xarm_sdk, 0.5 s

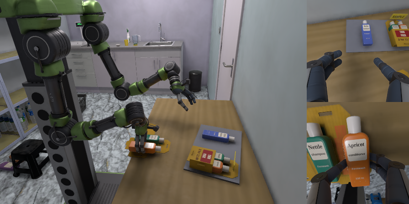R 381 -142 840, -1 0 -100, -8 -100 0, 44, tips 0 -30 145, 12 31 146, -12 31 146. L 611 95 952, 57 -25 -78, -41 -91 0, 76, tips 0 47 146, 12 -46 147, -12 -46 147. Base. Camera 559 -886 1435, -14 89 -43, 99 13 -5
right.set_servo_cartesian([381.2, -141.8, 840.4, -179.8, 0.6, -4.3])
right.set_gripper_position(300)
right.move_thumb(0.0, -30.3, 144.7)
right.move_index(11.5, 31.2, 146.3)
right.move_middle(-11.5, 31.4, 146.4)
left.set_servo_cartesian([611.3, 95.2, 952.1, 179.8, -38.5, -23.9])
left.set_gripper_position(514)
left.move_thumb(0.0, 47.3, 145.6)
left.move_index(11.5, -45.7, 146.8)
left.move_middle(-11.5, -46.2, 146.7)
base.move(0.0, 0.0, 0.0)

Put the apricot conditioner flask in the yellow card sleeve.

right.set_servo_cartesian([379.4, -142.0, 821.2, -179.9, 1.3, -4.3])
right.set_gripper_position(199)
right.move_thumb(0.0, -16.3, 141.7)
right.move_index(11.5, 18.6, 143.7)
right.move_middle(-11.5, 18.6, 143.9)
left.set_servo_cartesian([611.4, 95.3, 952.1, 179.8, -38.4, -23.8])
left.set_gripper_position(518)
left.move_thumb(0.0, 47.9, 145.6)
left.move_index(11.5, -46.1, 146.8)
left.move_middle(-11.5, -46.6, 146.8)
base.move(-0.1, -0.1, 0.0)
